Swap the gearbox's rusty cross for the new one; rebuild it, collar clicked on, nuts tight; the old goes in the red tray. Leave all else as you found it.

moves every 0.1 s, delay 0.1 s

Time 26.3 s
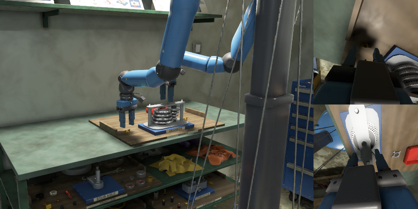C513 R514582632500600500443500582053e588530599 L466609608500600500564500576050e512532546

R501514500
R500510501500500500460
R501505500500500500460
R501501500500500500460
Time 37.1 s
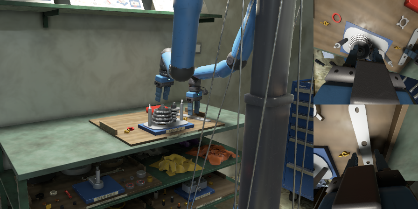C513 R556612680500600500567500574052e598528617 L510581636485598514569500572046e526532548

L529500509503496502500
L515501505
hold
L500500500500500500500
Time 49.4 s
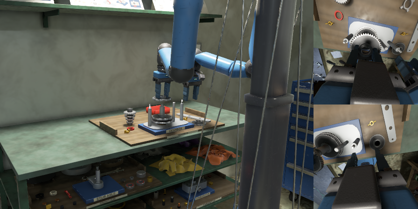C513 R544582644494599509582500557056e611535591 L508575626494599509582500557041e525533544

R455496478 L468494463
R455500478 L468501462
R455502479 L469507463
R459503481 L472516467
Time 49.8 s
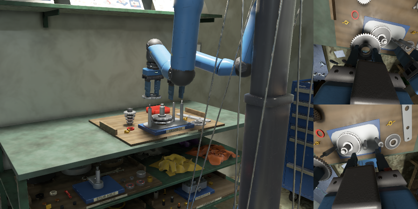C513 R524580635495599509582499557056e599533595 L494572611495599509582499557041e525535534

R467502485 L476528473
R479501490 L482538479
R491500496 L488543484
L492545489
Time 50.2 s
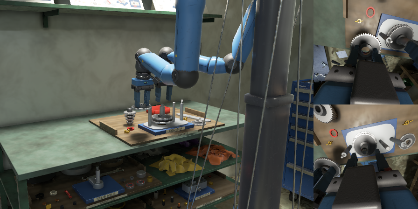C513 R509581628495599509582499557056e588530597 L483584598495600508582499557041e528536526

L495546493
L497544496
L499539498
L500527499
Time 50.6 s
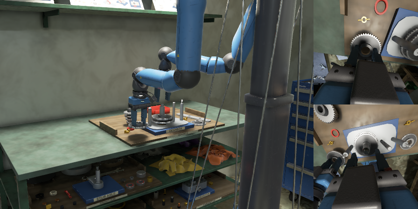C513 R509581628494599509582500557056e588530597 L480605595495600508582500557041e529536525

L500510500
hold
L501498500
hold
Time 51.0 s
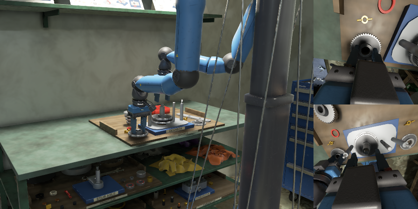C513 R509581628494599509582500557056e588530597 L480612595494600508582500557041e528536526

hold
R500511499 L501504500
R501522499 L501508499
R501529500 L501507500501500500500
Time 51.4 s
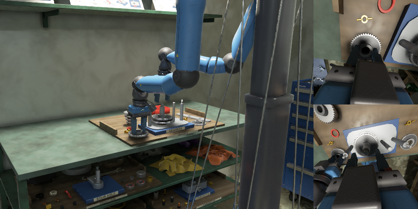C513 R509583628494599509582500557056e588530597 L480613594494600508582500557041e528535526

R501531500 L501506500501500500514
R501527500
R501521500 L500501499
R500515500
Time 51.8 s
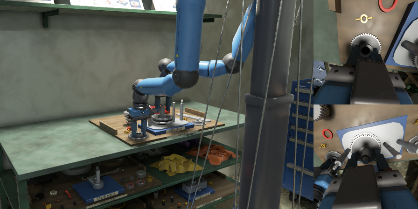C513 R509595628494599509582500557056e588530597 L480616595494599509582500557041e528535526

R499510500
R499505500
hold
R501501499500500500460
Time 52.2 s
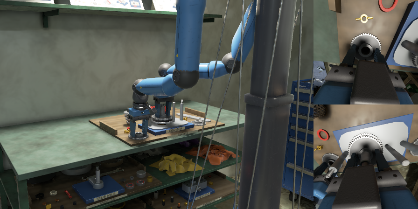C513 R509601628494599509582500557056e587530597 L480616595494599509582500557055e528535526

R501501499499500500460
R500501500499500500460
R500501500
hold
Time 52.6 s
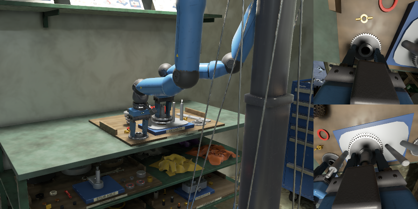C513 R509601628494599508582500557050e587530597 L480616595494599509582500557055e528535526

R500501500500500500460
R501499500500500500490
R501490500500500500490
R500478500500500500490 L500499500
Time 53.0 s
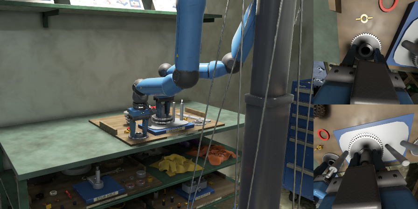C513 R509601628494599508582500557042e587530597 L480616594494599509582500557055e528536526

R500467500 L501490500
R500460500 L502476501
R500459500 L505464503
R502462500 L507456507
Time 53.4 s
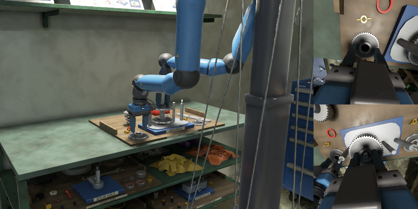C513 R509586628494599508582500557042e588530596 L481608595494599509582499557055e529536525

R511465505 L510455512
R522468511 L514457517
R533479516 L519461523
R543491520 L524466528
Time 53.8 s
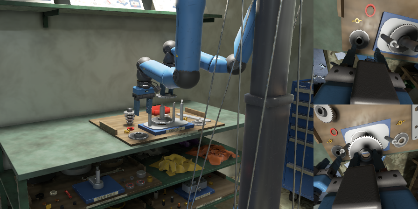C513 R516572631494599508582501557042e591531597 L486589601494599509582499557055e529536525

R547496522 L528475531
R547497521 L530482534
R546499521 L531491536
R545503521 L530499535500500500500
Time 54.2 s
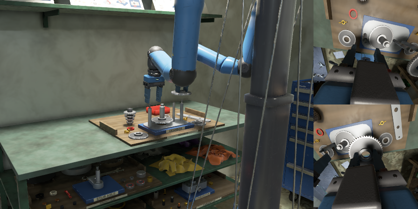C513 R537571640494599508582501557042e604534595 L499579616494599509582500557055e526535534

R542513519 L526504529
R537524517 L520506523
R529534513 L511505512
R520542509
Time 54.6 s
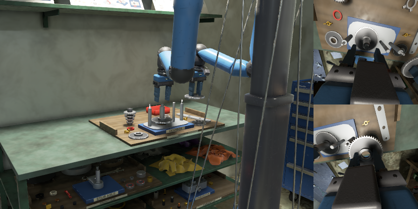C513 R554580649494600508582501557042e614535590 L509581628494599509582500557055e525534544

R513546505
R508547503
R504542501
R502534501
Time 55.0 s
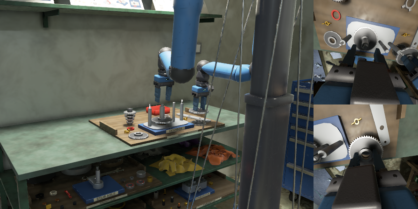C513 R560601651494600508582500557042e617536587 L509581628494599509582500557055e525533544

R500518500
R500504500
hold
R500498499
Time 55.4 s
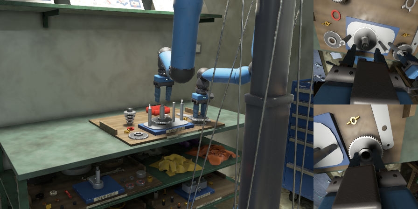C513 R560608651494599508582500557042e616535588 L509581628494599509582500557055e525533544

hold
hold
R500503500 L500512500
R499507500501500500500 L499526500
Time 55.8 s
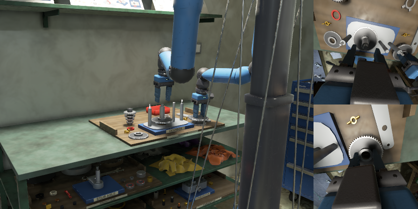C513 R560608651494599508582500557042e616535588 L509582628494599509582500557055e525533544

R499506499 L499534500
R499505499500500500514 L500537499
R500503500 L500533499
L500526500500500500500
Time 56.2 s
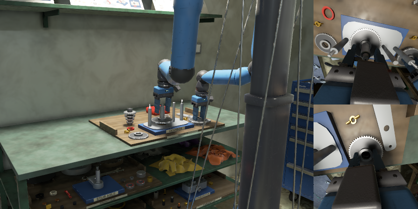C513 R559611651494599509582500557042e616535588 L509598628494599509582500557055e525533544

L500519500
L500512500
L500505500
L500501500
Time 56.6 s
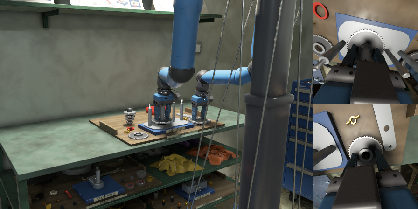C513 R559611651494599509582500557056e615535588 L509605628494599509582500557055e525533545

L500500500500500500460
L500500500500500500460
L500500500500500500460
hold
L500500500500500500460
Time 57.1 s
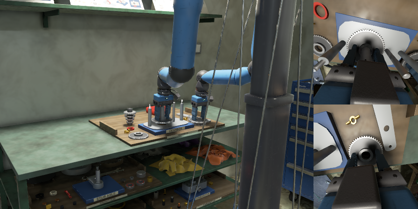C513 R559611651494599509582500557056e615535588 L509605628494599509582500557046e525533545

L500500500500500500490
R501499499 L500498500500500500490
R500489499 L500488500500500500490
R498475499501500500500 L500474501
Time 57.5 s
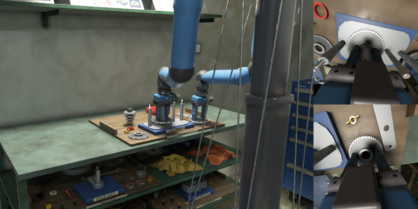C513 R560611651494599508582500557056e616536588 L509605628494599508582500557041e525533545

R496464497502500501500 L500463501
R492457495502500502500 L500459500
R485457493504500503500 L500460500
R478460491505500504500 L499462500
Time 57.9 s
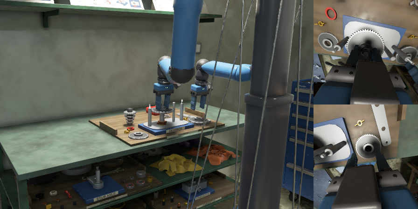C513 R556594650492599512582500557056e617536586 L509590627494599508582500557041e525534544

R470467488507500505500 L496456497
R463474485509500506514 L491453491
R458482483510500507500 L481468478
R456489482511500508500 L470488465
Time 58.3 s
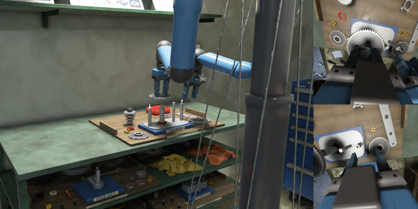C513 R542581644484596524582500557057e618536586 L506572625494599509582500557041e525533544

R455495480511500508500 L465503459
R455498480511499508500 L465510459
R455499481511499508500 L467515461
R457500483511500509500 L468517463
